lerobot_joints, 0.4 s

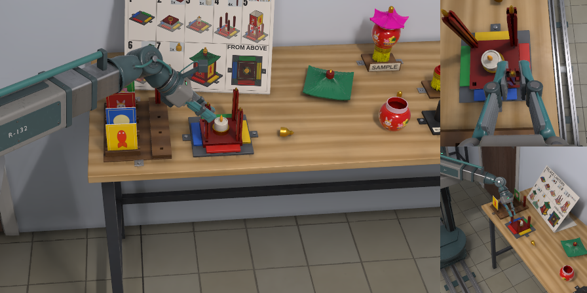R joints -42 83 56 56 -36 -53 -124, 632 378 117, 70 0 -72, 0 -100 0, 13. Torso joints 662. Base. Camera 458 -1062 1284, 11 74 -66, 99 -11 3
{"j1.pos": -41.8, "j2.pos": 82.9, "j3.pos": 56.1, "j4.pos": 56.1, "j5.pos": -35.6, "j6.pos": -52.9, "j7.pos": -123.6, "grip.pos": 13, "t1.pos": 661.6, "forward.pos": 0.0, "left.pos": 0.0, "turn_left.pos": 0.0}

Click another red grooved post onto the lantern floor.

{"j1.pos": -41.9, "j2.pos": 81.7, "j3.pos": 56.1, "j4.pos": 56.1, "j5.pos": -36.1, "j6.pos": -52.0, "j7.pos": -122.7, "grip.pos": 0, "t1.pos": 661.6, "forward.pos": -0.2, "left.pos": 0.0, "turn_left.pos": 0.0}
